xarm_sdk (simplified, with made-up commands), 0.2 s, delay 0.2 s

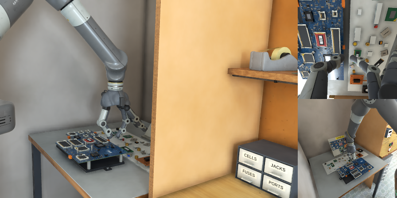R 539 -185 82, -1 0 -100, 85 -53 -1, 15, tips 0 -20 176, 30 125 157, 0 18 178, -30 123 159. Base. Camera -464 -777 437, 90 40 -18, 41 -91 4
arm.set_servo_cartesian([539.4, -184.6, 81.9, -179.2, 0.2, 57.8])
arm.set_gripper_position(82)
arm.move_thumb(0.0, -20.2, 176.2)
arm.move_index(30.3, 124.8, 156.9)
arm.move_middle(0.0, 17.8, 178.1)
arm.move_ring(-30.3, 122.8, 158.8)
base.move(0.0, 0.0, 0.0)

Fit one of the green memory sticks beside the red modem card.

arm.set_servo_cartesian([562.1, -232.2, 63.4, -179.6, 0.2, 56.4])
arm.set_gripper_position(83)
arm.move_thumb(0.0, -20.6, 176.3)
arm.move_index(30.3, 124.9, 157.2)
arm.move_middle(0.0, 17.9, 178.5)
arm.move_ring(-30.3, 125.1, 157.2)
